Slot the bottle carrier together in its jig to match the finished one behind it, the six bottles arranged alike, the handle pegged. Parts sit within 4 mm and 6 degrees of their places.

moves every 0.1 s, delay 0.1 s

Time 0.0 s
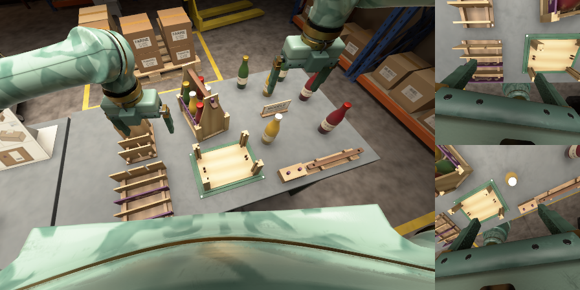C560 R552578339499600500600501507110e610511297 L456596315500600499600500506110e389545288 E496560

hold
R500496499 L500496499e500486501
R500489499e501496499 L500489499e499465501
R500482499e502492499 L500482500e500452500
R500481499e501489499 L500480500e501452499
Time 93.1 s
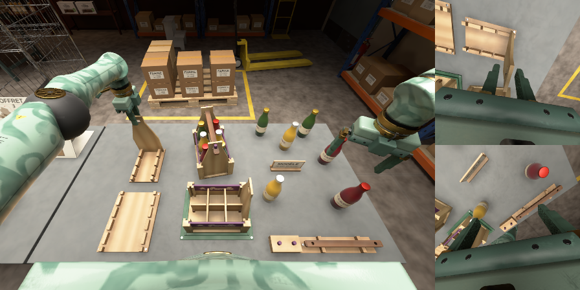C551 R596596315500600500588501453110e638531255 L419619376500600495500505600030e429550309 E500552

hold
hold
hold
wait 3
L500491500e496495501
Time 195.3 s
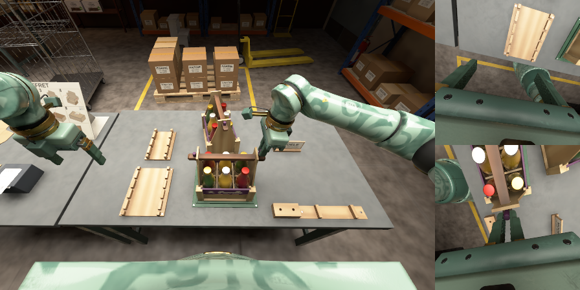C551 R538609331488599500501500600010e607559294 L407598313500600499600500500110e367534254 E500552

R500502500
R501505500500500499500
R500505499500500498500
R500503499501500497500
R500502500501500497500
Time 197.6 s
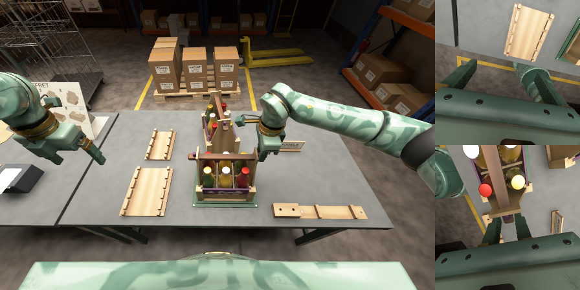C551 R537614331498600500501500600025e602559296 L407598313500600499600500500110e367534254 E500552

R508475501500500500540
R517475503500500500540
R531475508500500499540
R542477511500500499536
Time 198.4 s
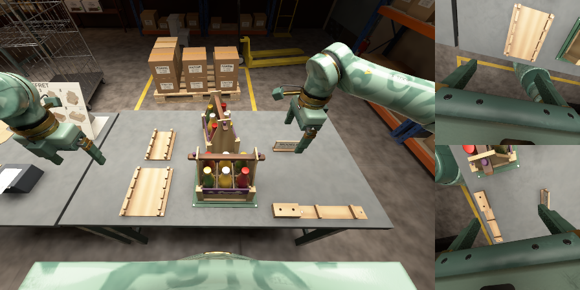C551 R563595338499600501501499600110e616546289 L407598313500600499600500500110e366534254 E500552

R526495506
R516503504
R507505502
hold
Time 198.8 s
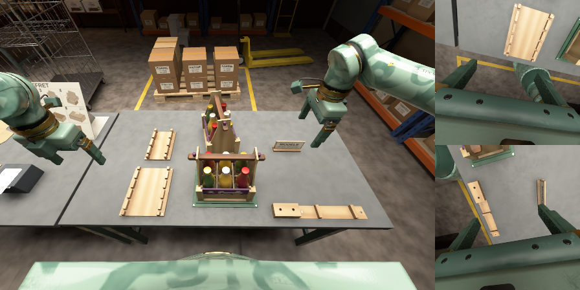C551 R572593341499600501501499600110e620544285 L407598313500600499600500500110e366534254 E500552

hold
R500499499
hold
hold
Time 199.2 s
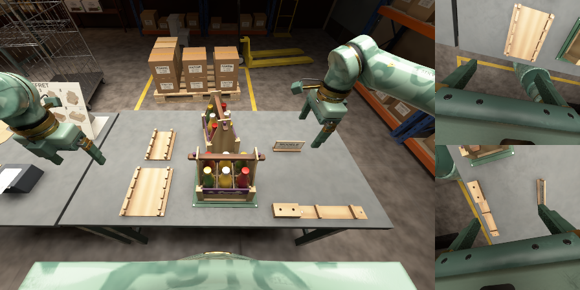C551 R573594341499600501501499600110e621544285 L407598313500600499600500500110e366534254 E500552

hold
hold
hold
hold
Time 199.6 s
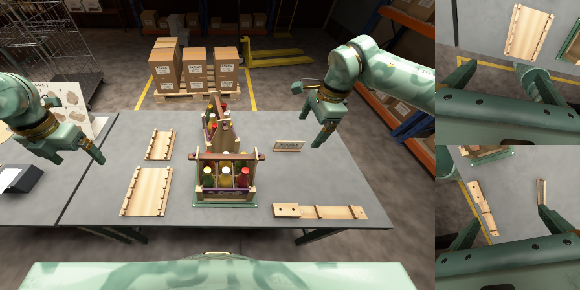C551 R573594341499600501501499600110e621544285 L407598313500600499600500500110e366534254 E500552

done
